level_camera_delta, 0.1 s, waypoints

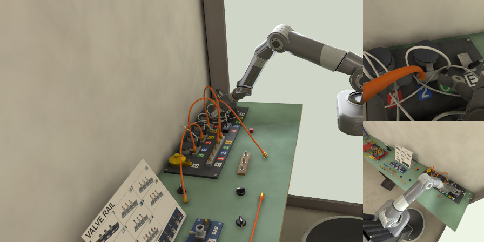R 83 966 1921, -59 70 41, 58 0 81, 49, tips 0 -35 157, 30 123 159, 0 38 158, -30 122 160. Base. Camera 1019, -6 46 89, 99 12 0

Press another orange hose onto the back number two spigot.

R546459470500501501502t500494501i500503497m500495502r500505495 B500500500
